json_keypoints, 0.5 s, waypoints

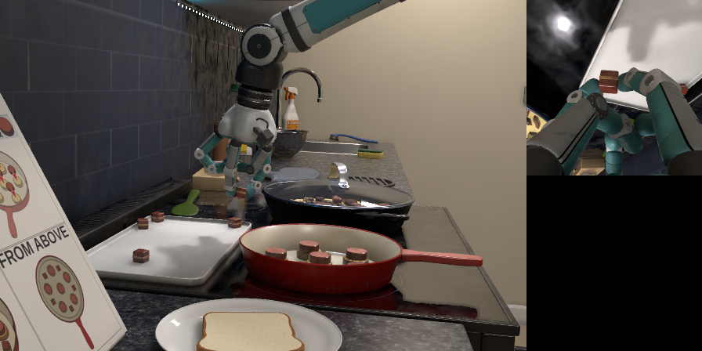R 777 -115 97, 18 -9 -98, 87 -45 20, 39, tips 0 28 100, 13 -2 146, 16 22 108, -16 22 108, -14 -15 147. Base. Camera 562 963 282, 15 -98 -15, -99 -16 4
{"arm": {"points": [754.9, -103.4, 214.5, 750.9, -101.4, 91.0, 802.3, -128.1, 103.0], "thumb": [0.0, 28.1, 100.3], "index": [12.9, -1.6, 145.8], "middle": [16.1, 22.0, 108.1], "ring": [-16.0, 22.0, 108.1], "little": [-13.7, -14.9, 147.2]}, "base": [0.0, 0.0, 0.000]}

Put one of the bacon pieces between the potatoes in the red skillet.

{"arm": {"points": [689.8, -9.8, 214.9, 678.6, 2.1, 92.5, 718.1, -41.3, 98.8], "index": [-1.9, -3.3, 138.3], "little": [0.7, -9.6, 139.5]}}
